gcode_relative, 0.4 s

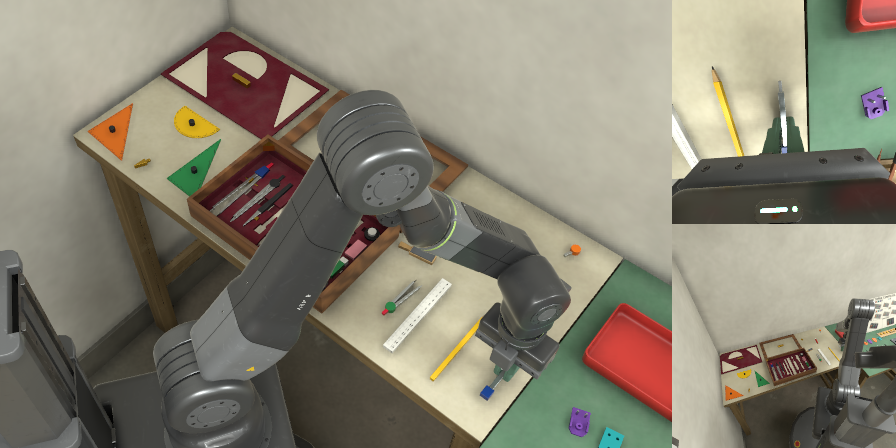R 516 -31 24, 0 0 -100, 56 -83 0, 7. Base. Camera 109 -518 1148, 16 59 -79, 97 -25 0

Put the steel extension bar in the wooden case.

G91 G1 X-34.1 Y48.9 Z31.7 A0.0 B0.0 C0.0 S0.0
